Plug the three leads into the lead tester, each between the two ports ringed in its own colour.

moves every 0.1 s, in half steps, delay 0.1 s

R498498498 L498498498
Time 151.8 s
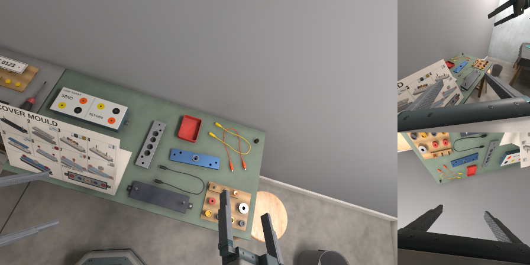C565 R552635261513548587413463533128e600635149 L430668266584542535543487411128e334715239

R498494498 L498494498
R498484498e500488504 L498484498e500488500
R498468498e500472502 L498470498e500472498
R498452496e500454502 L498454496e500456498
R496438496e502448508 L498440496e500444502
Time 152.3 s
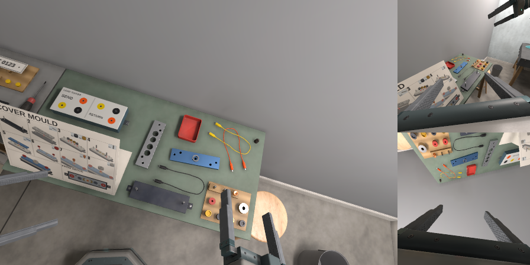C565 R552632261513548587413463533128e600634149 L430665266584542535543487411128e334712239

R496430496e502446514 L498432496e502436508
R498434498e502446512 L498434498e502438506
R498438498e502446508 L498438498e500440504
R498442498e500446504 L498442498e500444500
R496442496e500446502 L498444498e500446498
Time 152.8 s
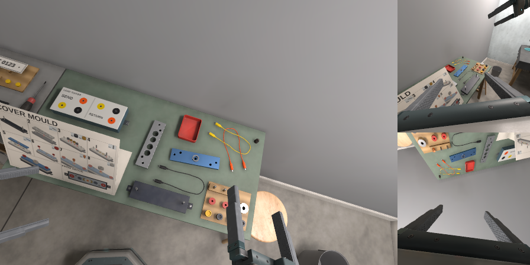C565 R552619261513548587413463533128e600622150 L430652266584542535543487411128e334700240

R498442496e500446502 L496442498e500446498
R498442498e500444502 L496442498e500446498
R498442498e500444502 L498442498e500446500
R498444498e500446502 L498446498e500448498
R498446496e500446500 L498448498e500450496
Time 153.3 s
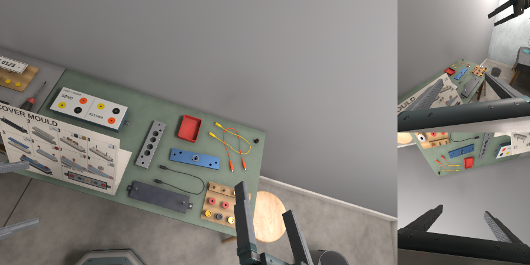C565 R552607261513548587413463533128e600610150 L430640266584542535543487411128e334688240

R498454496e500444494 L498454496e500458490
R496466496e498456492 L498468496e500470490
hold
R496492498
hold
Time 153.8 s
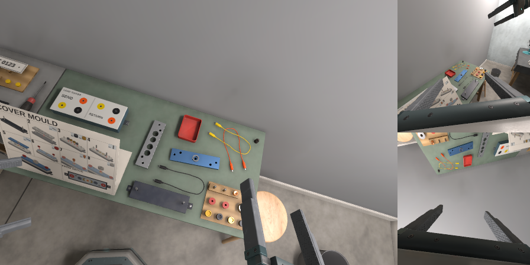C565 R551600261513548587413463533128e600600148 L430633266584542535543487411128e334680239

hold
L498496498
hold
hold
B505500500
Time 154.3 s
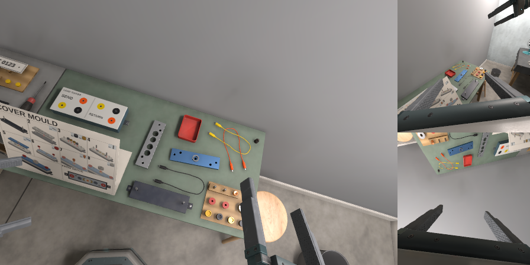C565 R552600261513548587413463533128e600600149 L430633266584542535543487411128e334680239

B514500500
B527500500
B538500500
B548500500
B554500500
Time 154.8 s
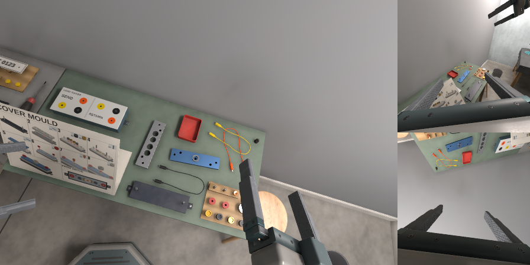C565 R551599272513548587413463533128e600600159 L429633278584542535544488411128e334680249

B558500500
B559500500
B557500500
B551500500
B544500500
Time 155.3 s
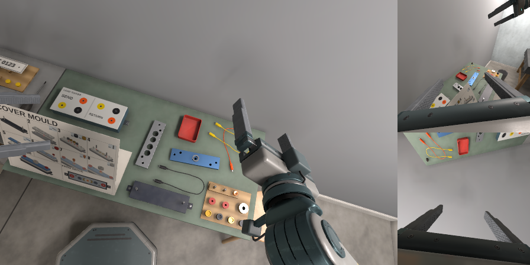C565 R550600304513548587413463533128e599600188 L429633309584542535543487411128e333680278

B534500500
B523500500
B511500500
hold
hold
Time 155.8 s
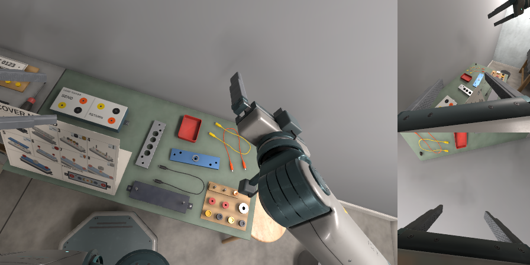C565 R550600317513548587413463533128e598600203 L428633322584542535543487411128e333679295

hold
hold
hold
hold
hold
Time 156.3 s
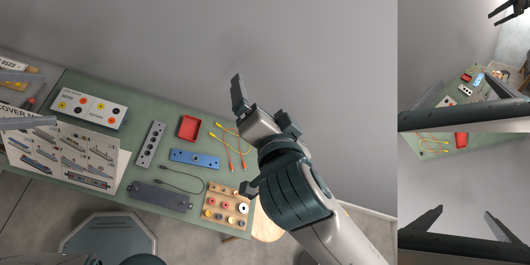C565 R550600317513548587413463533128e598600204 L428633322584542535543487411128e333680294

hold
hold
hold
hold
R504516500498502504500
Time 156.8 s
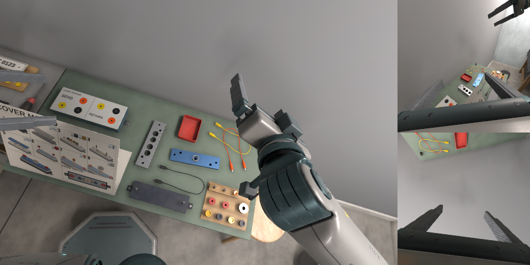C565 R550600316513548587413463533128e598600204 L428633321584542535543487411128e333680294

R510538502494506510494
R518570504486510520500
R520598510480516532493
R522626516470522546500
R520646520464528558492
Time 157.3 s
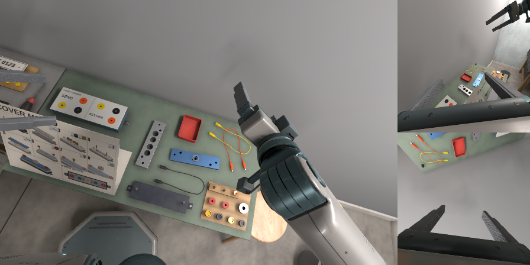C565 R553612318511557582421455542115e598599201 L428633321584542535543487411128e333680294

R518654520458534564500e510518542
R518654520456540566490
R520654520456546560500
R526654520456552552491
R532656520456556540500
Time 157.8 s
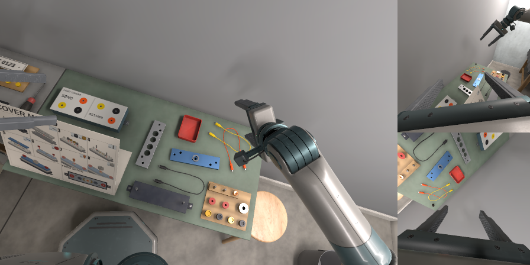C565 R558645323499581559461445574088e599602208 L428633321584542535543487411128e333680294

R538654518456560530490
R546652518458564520500
R550650516458566510491
R554642514456568500500
R556632510454568490494
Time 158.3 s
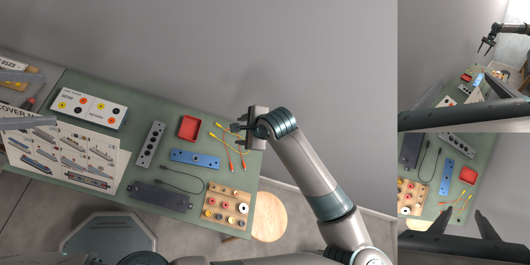C565 R567677328502595530509469595069e601615227 L428633321584542535543487411128e333680294

R558616506454566478500e467606632
R556602502454564470494
R554586498454558462500
R552580492456554458496
R548580488458550456500e439566614
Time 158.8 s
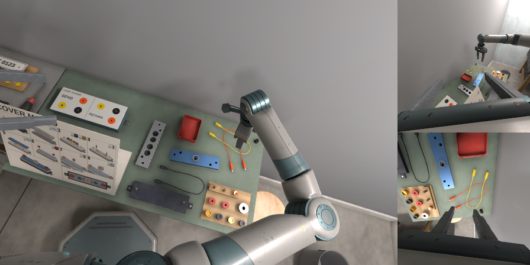C565 R579702329523597491550496587053e594636252 L428633321584542535543487411128e333679294

R544580486460544458500e441544604
R538576484466538462500e445528594
R532566484472530468497e452518580
R522552484478520476500e460514560
R514536486486514484500e470510544
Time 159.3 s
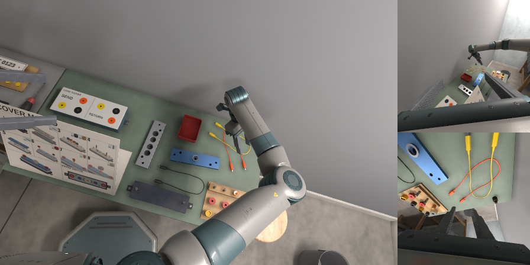C565 R588719326540581457573500569050e583645272 L428633322584542535544487411128e333679295

R506520490e482506526
hold
R500500498500500500500
hold
R498498498
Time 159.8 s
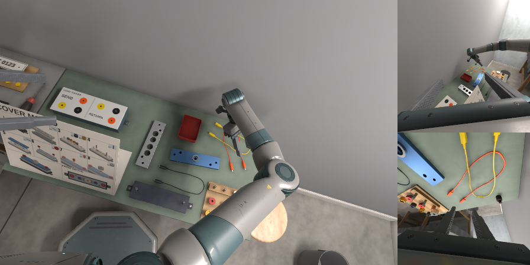C565 R589723325542577452576500565050e580646277 L428633321584542535543487411128e333679294

hold
hold
hold
R498494496
hold
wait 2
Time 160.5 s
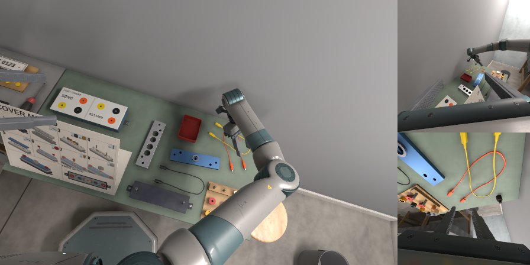C565 R589723325542577452575500566050e580646277 L428633321584542535543487411128e333679294

hold
R502512490500502500496
R508528480500502500490
R518552468
R524566460500502500496
R524570460
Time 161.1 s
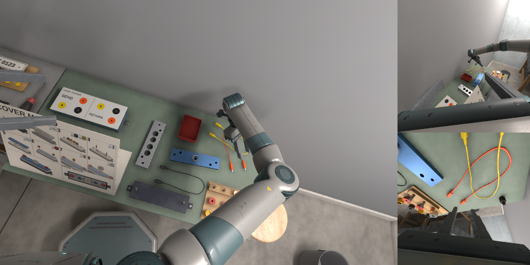C565 R591728322541577451576500565036e580648276 L428633321584542535543487411128e333679294

R522564466
R516552476
R512542480
R508530486
R506522488
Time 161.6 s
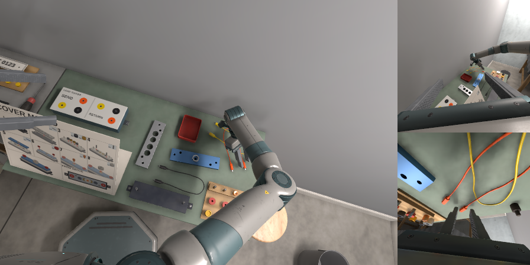C565 R595741316541577451577500564036e580652272 L428633321584542535543487411128e333679294

hold
hold
hold
R500500498500500500464
hold
hold
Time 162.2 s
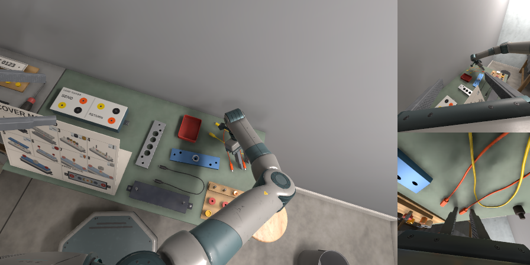C565 R596743315541577451577500564028e580653272 L428633321584542535543487411128e333679294

hold
hold
hold
R496482498504500500500
R496462498506500502500
R494428500510498506500
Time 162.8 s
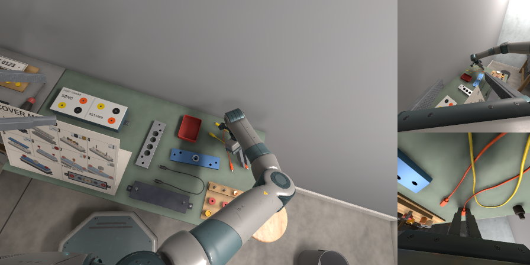C565 R596743315541577451576500564013e581653272 L428633321584542535543487411128e333679294

R492400502514498510500
R488374504518496512500
R486358502520496514500
R488348502520494514500e542418444
R488344502522494514500
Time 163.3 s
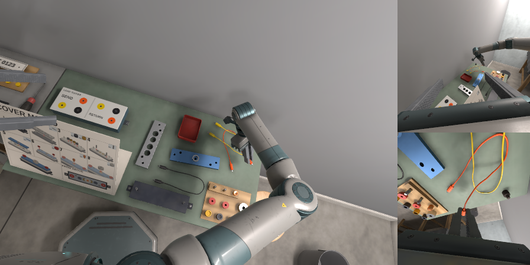C565 R595723316537584461575498566013e589642262 L428633321584542535543487411128e333679294

R486342504522494514500
R486342504522496514500
R486342504522496514500
R486344502522494512500
R484344502522494512500
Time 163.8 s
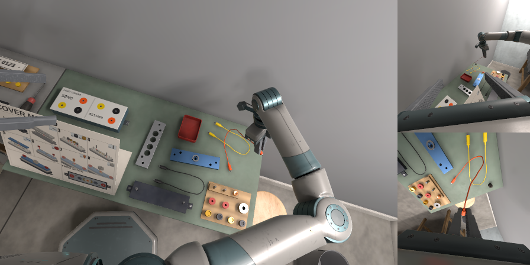C565 R592690317529593477573494569013e596627250 L428633321584542535543487411128e333680294

R482346502522494512500
R482364502520496512500
R478386500518496510500e504468488 Le502500500
R478404500516496510500e502466490
R474408500516496510500e502462488 Le500500496
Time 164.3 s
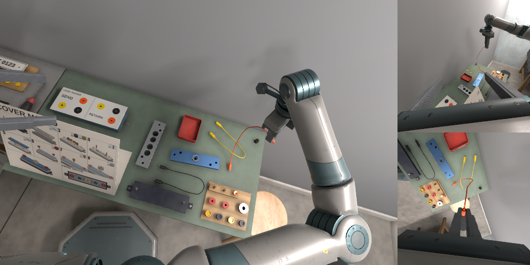C565 R589660318521597493570490570013e598619244 L428633321584542535543487411128e333680294

R466404498518496510500e500464488
R458398498522496510500e500464490 Le500502502
R438390496526496512500e500470490
R418386494530498516500e500474492
R390396487532498520500
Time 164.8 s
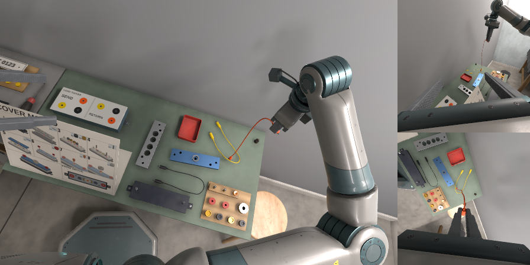C565 R582640318514599508569485571013e599612241 L428633321584542535543487411128e332680294

R368416483532498520500
R352444491530500520500
R342468505526500520500
R342486529518502518500
R346496553510502518500e476468582
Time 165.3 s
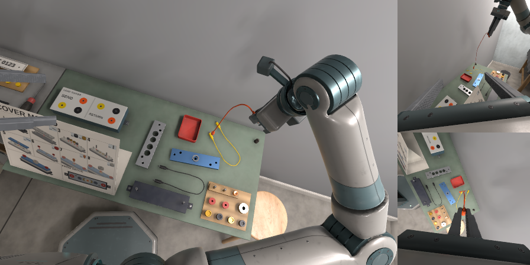C565 R556624317501595530571478567013e598608242 L428633321584542535543487411128e333679294

R356504575504502516500e463462604
R366506589500502514500e453466618
R373508599498500510500e443472628
R381510605496500508500
R387512611494502508500
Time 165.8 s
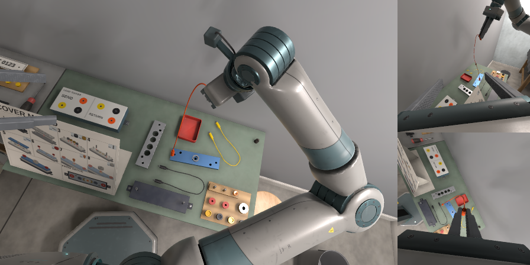C565 R527625332492594533574484565013e590601263 L428633322584542535544487411128e333679295

R393514615492502508500
R401516613492502506500
R409514609492502504500
R423512598492502504500e418488590
R438510582
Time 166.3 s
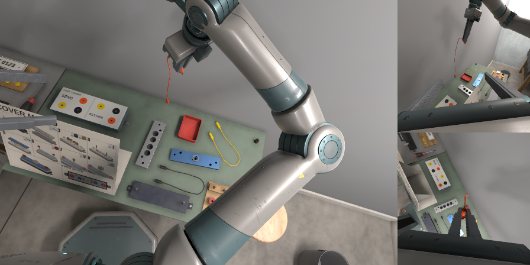C565 R505628356488596526575492565013e573598289 L428633322584542535544487411128e333679295

R454508562496500502500
R468504544498500502500
R482502526
hold
R496500502500500500500
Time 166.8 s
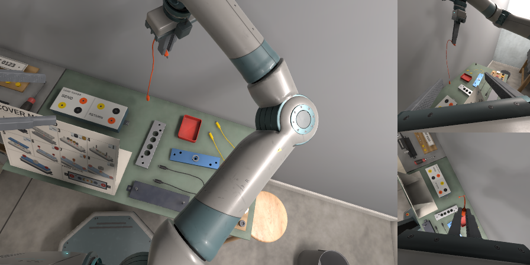C565 R495630369487597522576496565013e562596300 L428633321584542535543487411128e333679295

hold
hold
hold
hold
hold
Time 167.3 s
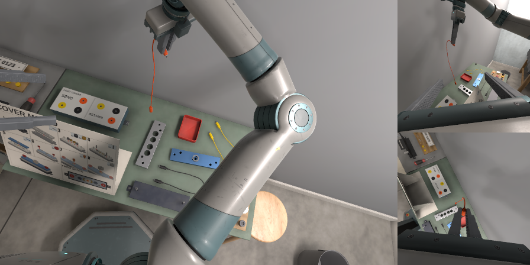C565 R495630369487597522576496565013e561596300 L428633321584542535543487411128e333679295

hold
hold
R500500498
R498514498502500502500
R496536498504498504500
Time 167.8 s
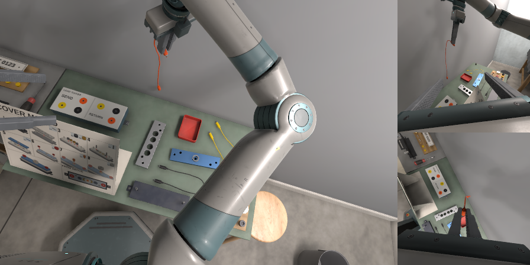C565 R495630369487597522576496565013e561596300 L428633321584542535543487411128e333679295

R494566498508498508500
R492592500510496510500
R490620500514496514500
R484638500516494516500e544586468
R476646500518494518500e540590468
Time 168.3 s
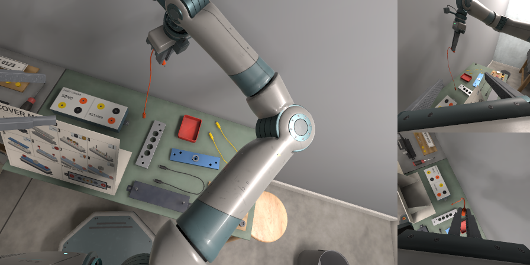C565 R494645370481594527575496566013e567606297 L428633321584542535543487411128e333679295

R464646500518492518500e530586472
R440636502518490520500
R416626506516488520500
R390604507516488520500
R370586509514486518500
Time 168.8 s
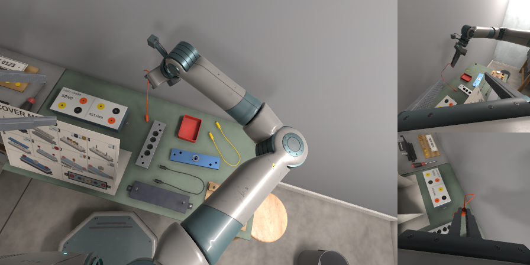C565 R485675371467587537571498570013e572624293 L428633321584542535543487411128e333679295

R356568509514486518500
R348558509512484516500e426562554
R346552509512486518500e422560552
R346550511514486516500
R346552509514486516500
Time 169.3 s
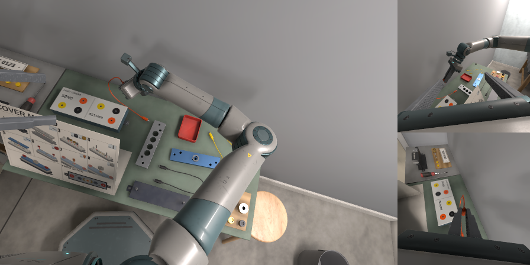C565 R456691373453579540564500577013e560638302 L428633321584542535543487411128e333679295

R348552511514486516500
R350554511514486516500
R356560511512488516500e400572529
R376574507510488514500e408570519
R400586505508490510500e420566510
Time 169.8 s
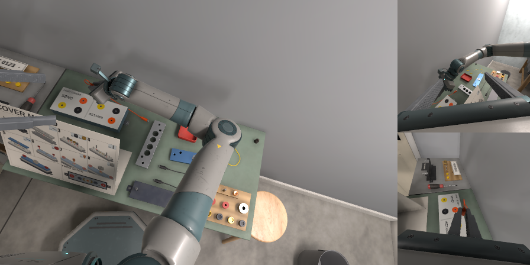C565 R424703376440569541556499583013e541653310 L428633321584542535543487411128e333679295

R432588504506492508500e438558500
R460582502502494504500
R480566500
R490548498
R496526498500498500500
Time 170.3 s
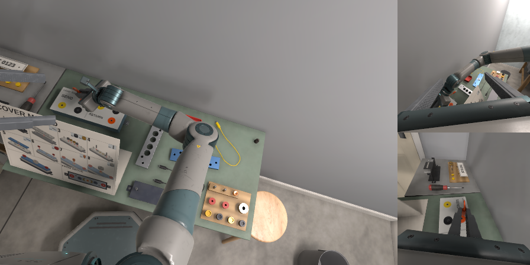C565 R409720377434564539551500586013e528664310 L428633321584542535543487411128e333679294

hold
hold
hold
hold
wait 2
R502498498
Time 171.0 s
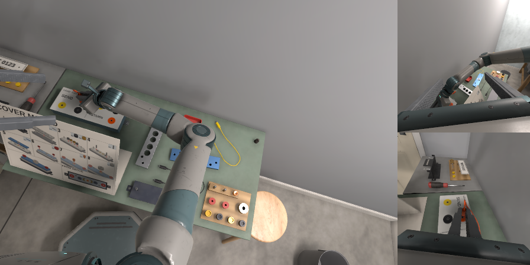C565 R409724377434564538550500587013e527665310 L428633321584542535543487411128e333679294

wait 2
R502500496
R502504496
R502508496
R502512496
R502512496
R502514496
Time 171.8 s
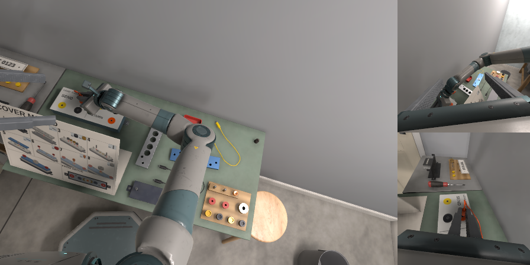C565 R409725377434564538550500587013e527666310 L428633321584542535543487411128e333679294

R500512498
R500512498
R500512498
R500516498
R500520498
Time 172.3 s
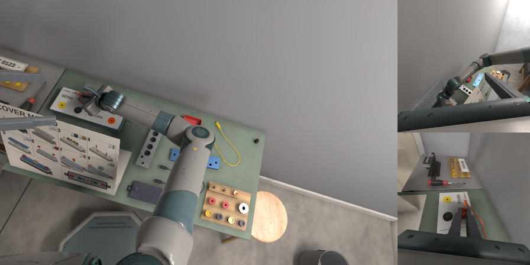C565 R409727376433564538550500587013e527667309 L428633321584542535543487411128e333679294

R500522498
R500526498
R500530498
R500534498
R502538496
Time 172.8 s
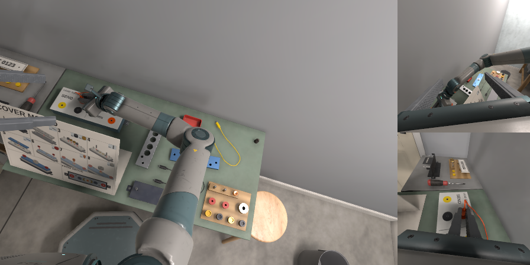C565 R409728377432562539550500587013e527668308 L428633321584542535543487411128e333679294

R502538496
R500500500500500498500
R502500498498500496500
hold
hold
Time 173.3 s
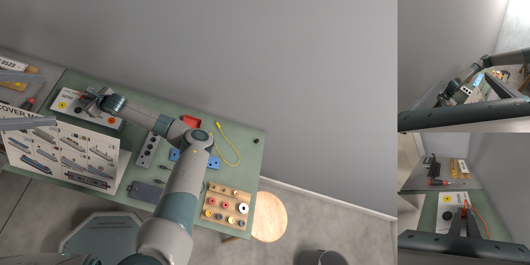C565 R409729377432562539550500587013e527669308 L428633321584542535543487411128e333680294

hold
hold
R502500496498502498513
hold
hold
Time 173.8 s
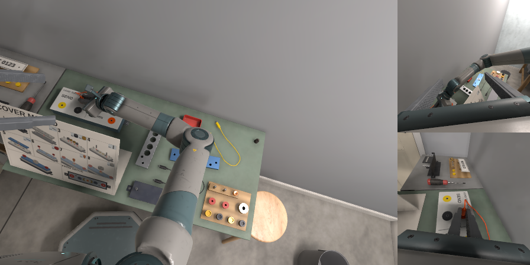C565 R409730377433563539550500587025e527669308 L428633321584542535543487411128e333679294

R500496496500500498500
hold
hold
R500496496
R508484494498500492500
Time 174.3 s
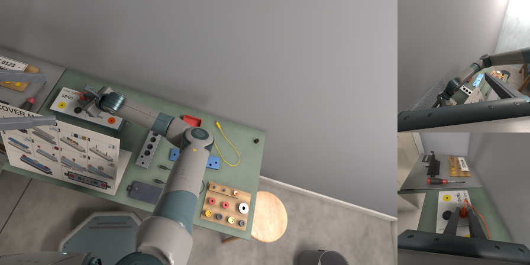C565 R410730377434564539550500587026e526669308 L428633321584542535543487411128e333679294

R520470488498498484500
R538444480496496468500
R554428474496492454504
R570414474492490440500
R580416480490488432504
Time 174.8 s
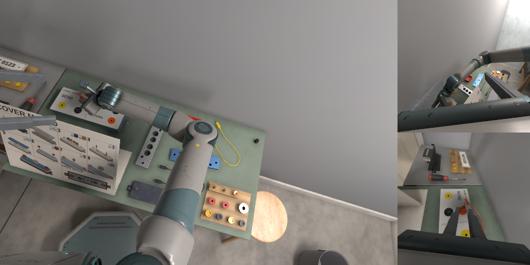C565 R414722374443574536548494588029e528660312 L428633321584542535543487411128e333679294

R588430490488486426500
R590450500486484424504e436374550
R594470507482484424500
R596484511480484424504
R598496513478484424500
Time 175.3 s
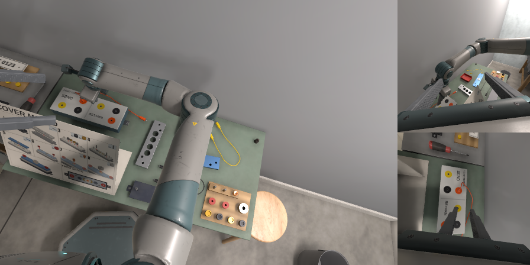C565 R432710373483595526532480593037e521634322 L428633321584542535543487411128e333679294

R598502513476482424503
R596504513474482426500
R594504513472484428503
R588512510472486432500
R580526508474486438500
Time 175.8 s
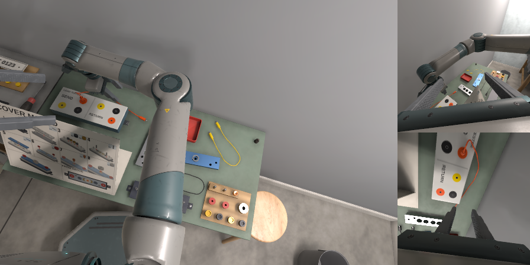C565 R452710376532594511510485598047e502626326 L428633321584542535543487411128e333679294

R564544504478488448500
R550556502482492458503
R534554500488494470500
R522544498492496482500
R512526496
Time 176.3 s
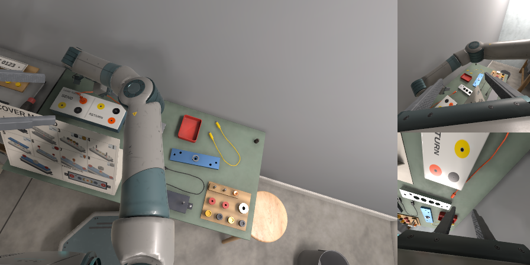C565 R464719378563578501500499600050e482635325 L428633321584542535543487411128e333679294

R508510496500498496500
hold
R502498498
hold
hold
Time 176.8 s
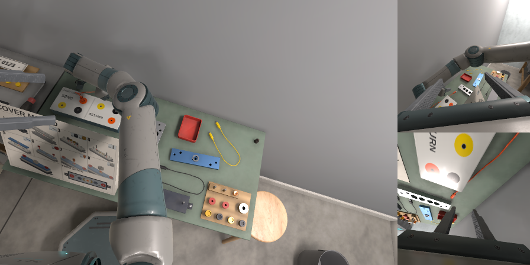C565 R466723378566575501498501600050e479638324 L428633321584542535543487411128e333679294

R504510480500510502496
R508524462500518504489e506514498
R518546442502528504500
R524562434502532504496
R532572444502526504500
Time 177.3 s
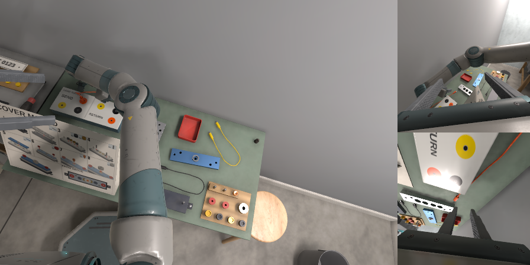C565 R467726373565576496506501600039e481640324 L428633321584542535543487411128e333679294

R534570462
R532558480500506502500
R526546488
R520534494
R514524494
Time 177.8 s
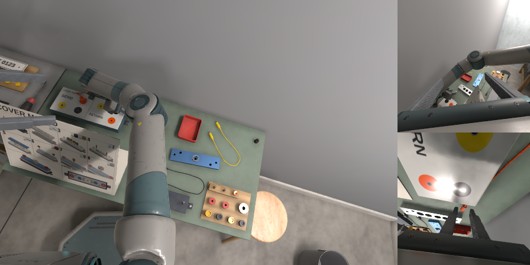C565 R473740366563577488518500598035e487648322 L428633321584542535543487411128e333679294

R510512496
hold
hold
R502502498500500500465
hold
